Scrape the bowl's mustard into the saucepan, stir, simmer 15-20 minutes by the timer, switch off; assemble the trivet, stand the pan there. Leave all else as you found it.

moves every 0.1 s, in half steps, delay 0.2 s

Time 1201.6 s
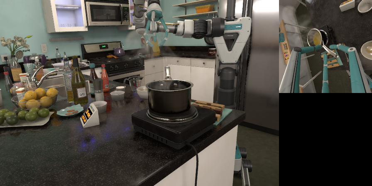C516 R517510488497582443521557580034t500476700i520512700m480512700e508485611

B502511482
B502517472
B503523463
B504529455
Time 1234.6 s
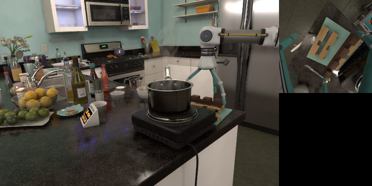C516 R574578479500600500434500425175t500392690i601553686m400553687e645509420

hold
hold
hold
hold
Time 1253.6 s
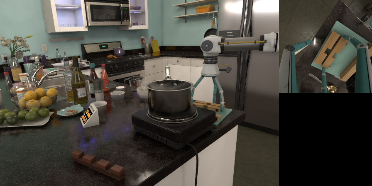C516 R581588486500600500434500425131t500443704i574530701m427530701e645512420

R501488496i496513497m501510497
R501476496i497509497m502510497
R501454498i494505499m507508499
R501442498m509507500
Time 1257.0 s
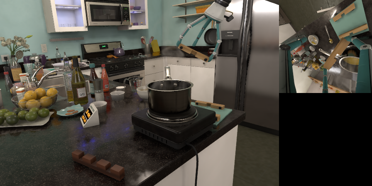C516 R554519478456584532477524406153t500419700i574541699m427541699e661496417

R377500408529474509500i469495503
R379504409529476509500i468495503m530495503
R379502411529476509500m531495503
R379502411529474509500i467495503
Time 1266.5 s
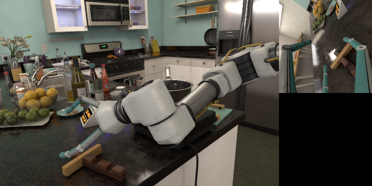C516 R448566386429551549543586471137t500439700i571541702m430540701e573524402

R483498506475498464500i490495500m511494500
R485510505483498474500i490494500m511493500
R488524504488500482500i490494500m510494500
R492532503i496498500m505497500
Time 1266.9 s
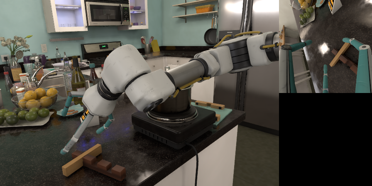C516 R446567387443572539560569460123t500439699i562536700m439535699e568516401

R495530502i496498500m502499500
R496522499
R498512499
hold
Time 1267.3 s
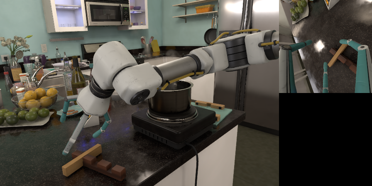C516 R445572388447577536564564457112t500439699i555532700m446531699e567517400

hold
hold
hold
hold
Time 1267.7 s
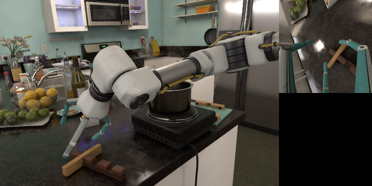C516 R445573388447577536564564457111t500439699i554531700m446531699e567518400

hold
hold
R500500496
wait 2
R502506494500498500500
R506514491500496500500
R507520488
R507522488500496500500
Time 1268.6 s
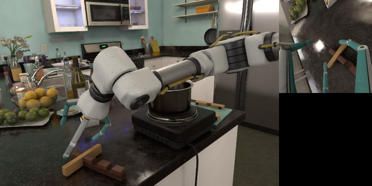C516 R445574388447577536564564458111t500439699i554531700m446531699e567518400

R504522489500496500500
R502520494
R501516496
R501518498
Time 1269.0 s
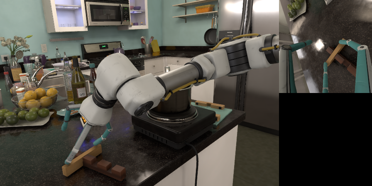C516 R446578386446577534565564459110t500439699i554530699m446530699e568520400

R499520497m501502501
R498524499m501504501
Ri499505501
R497518501i498507501m500507501
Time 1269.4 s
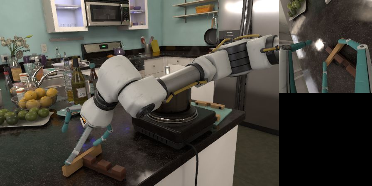C516 R447578386446577534565564459108t500439699i554526699m447526699e568521400

R497504503i498508501m500509501
R497488503i498509501m500510501
R497474501i498510501m500510501
R499464497i498508500m501509500
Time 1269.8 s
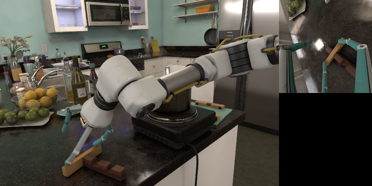C516 R446578386446577534565564459109t500439699i554529700m446528700e568520400

R501468496
R501476496i501497500m500497500
Ri501495500m499494500
hold
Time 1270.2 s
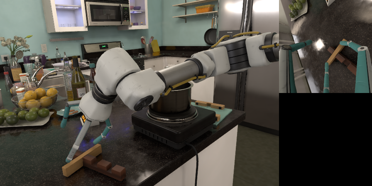C516 R446574386446577534565564459113t500439699i552535700m447536700e568518400

Ri500498500
hold
R499492497
R499482497
R501466498
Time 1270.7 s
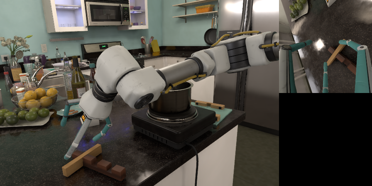C516 R446573386446577534565564459110t500439699i553531700m446531700e568518401

R501446498500502500500
R509426506498504499500t500494500i505502500m496503500
R517406516494510500500t500488500i510505500m491505500
R532390528487516499500t500484500i514508500m487508500
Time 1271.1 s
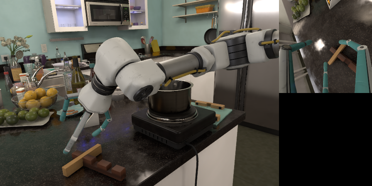C516 R447566387446577534565564458113t500437699i554532700m446532700e568514401

R543380539483520500500t500484500i515509500m485508500
R551376546479524498500t500484500i515508500m485508500
R552378549479524498500t500484500i514508499m485508499
R554382548479526498500t500484498i514508497m486508497
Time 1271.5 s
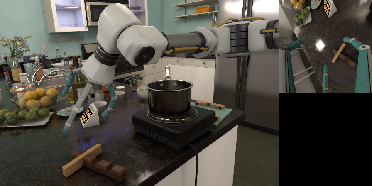C516 R453548393449580533560560447156t500415700i573542700m427542700e572505406

R557386551479526498500t500484494i514508494m486508494
R567400559480528501500t500484491i515509491m486509491
R579426571483528506500t500483488i515509488m485509488
R591454579486528509500t500482489i516509488m484509488
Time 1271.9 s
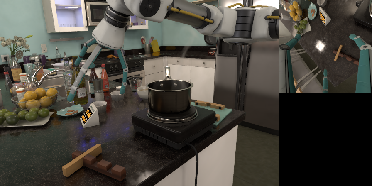C516 R462530401454584530551553432175t500393693i592553694m408553694e577497410

R598478584487526512500e602510547
R601490588488526514500
R604496589487528516500
R607498592487528516500
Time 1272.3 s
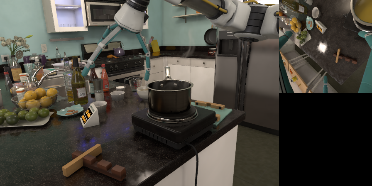C516 R477525415454583530537549421175t500377683i607561682m393561683e593497417

R609498593487528516500
R607498592488528514500
R604498589490528515500
R603498587488528513500
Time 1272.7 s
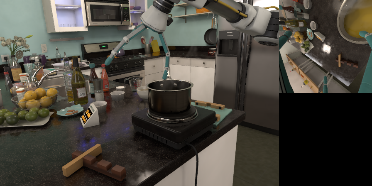C516 R495524431451581532519546413175t500377683i607561682m393561683e613502422

R606498585487526512500
R610498587484526507500
R609498582483526504500
R610496581482526501500
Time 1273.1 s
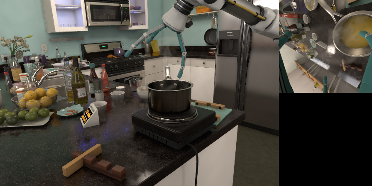C516 R512524446450580533502540408175t500377683i607561682m393561683e631505423

R612494581482526501500e587488487
R616494583480528501500
R617494584480528501500
R616496583480528501500
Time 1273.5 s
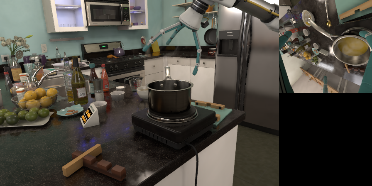C516 R531524460454583532488530405175t500377683i607561682m393561683e645504421

R613496579481526499500
R611498579481526499500
R610500576481526499500
R601516564480528496500
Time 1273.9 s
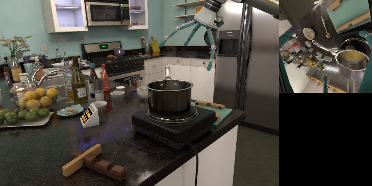C516 R549524473458586529474519405175t500377683i607561682m393561683e655502418

R582540542478528489500
R557572514475530481500
R532596489474528474500e483514504
R517616473473530470500e471520508
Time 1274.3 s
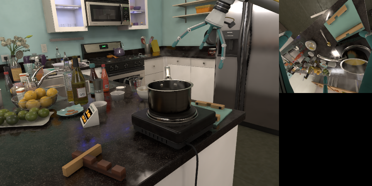C516 R565530482466591524460509409175t500377683i607561682m393561683e659502417

R510626463472530467500e464522509
R509634461470530467500
R507636462470530468500
R503634465474526473500
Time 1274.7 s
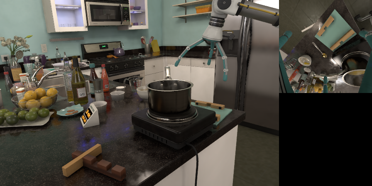C516 R569551476485598513446503416175t500377683i607561682m393561683e653506419

R495628470480520479500
R489608478488512487500
R487584484
R488554491
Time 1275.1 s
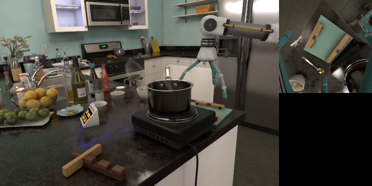C516 R569572471499600501436500423175t500377683i607561682m393561683e646513420

R494528493
hold
hold
hold
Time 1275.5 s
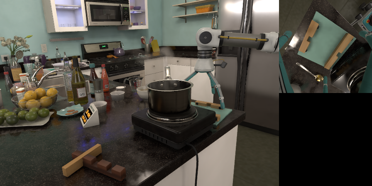C516 R568580470500600500435500424175t500377683i607561682m393561683e645516419

hold
hold
R499496497
hold
R499494497
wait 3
R499506497
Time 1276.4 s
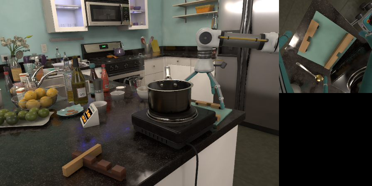C516 R568579470500600500435500424175t500377683i607561682m393561683e645515419

R499516497
R501534498
R501544498
R501546496
R501542498
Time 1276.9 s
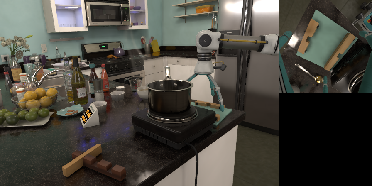C516 R568584470500600500435500424175t500377683i607561682m393561683e644517419

R501530498
R501520498
hold
hold
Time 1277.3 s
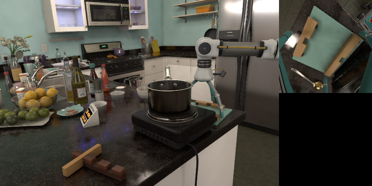C516 R568590471500600500435500424175t500377683i607561682m393561683e644520419

R500498496
Rt500503501i497499501m503499501
Rt500510505i492496506m508496506
Rt500513508i489494509m511494509
Rt500511507m509495507
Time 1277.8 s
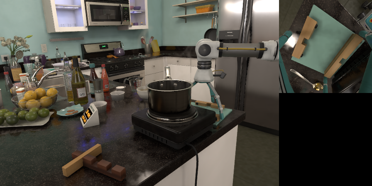C516 R568591470500600500435500424175t500379684i605561683m395561683e644520418

Rt500502501i495498501m510494506
Rt500507501i485492505m520489509
R501498498t500515504i475487509m531484512
R501488498t500522506i465482511m540480513
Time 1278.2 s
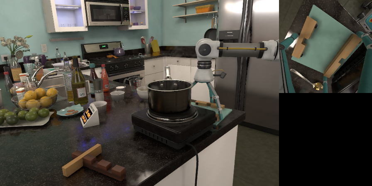C516 R568591470500600500435500424175t500390691i602557687m399556688e644520418

R501476498t500518504i463484511m542481512
R501458498t500493501i488499509m510500507
R501442498t500480497i490503508m505506503
R503440499t500482496i489504508m505509502e500474506
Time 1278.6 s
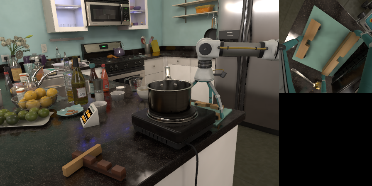C516 R568589471500600500435500424175t500413696i601546688m402543691e645519419

R503450499t500494497i486503506m509506502
R501468498i485503506m512505503
Ri483503506m515505505
Ri482502506m517502506
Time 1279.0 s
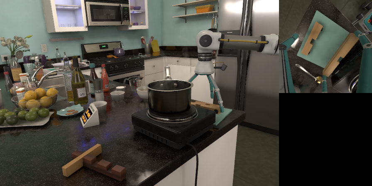C516 R569581471500600500435500424175t500392693i601554691m398555689e645515419

Ri480500506m518500507
Ri479498506m520497507
Ri478497507m522496508
R501488498i477496508m524495509
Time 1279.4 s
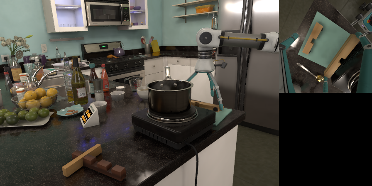C516 R569580471500600500435500424175t500392692i600558690m398559688e645515419

R504474500i476495508m525494510
R507444503503496503500i475494509m527493510
R512412509508492507500i474494509m529492511
R511382515514484512500i472494510m530492511
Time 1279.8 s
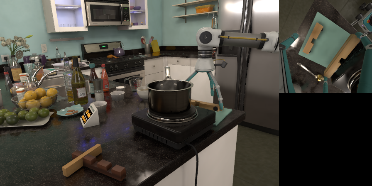C516 R569578471500600500435500424175t500392692i599557689m398558688e645514420

R509364521519478518500i471494510m531492511
R503356525522474522500i469494510m533492512
R501354529523472524500i468493511m534492512e536454495
R499356530525470525500i467493511m535492512
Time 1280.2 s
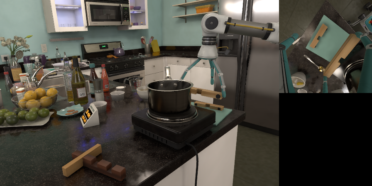C516 R570560475493599507442502418175t500392692i600556689m400556689e651508419

R499360530525472523500i465493511m537492512
R500362528525472523500i463493511m538492512
R498362527525472523500i462493512m539492513
R485374516525472523500i461493512m541492513
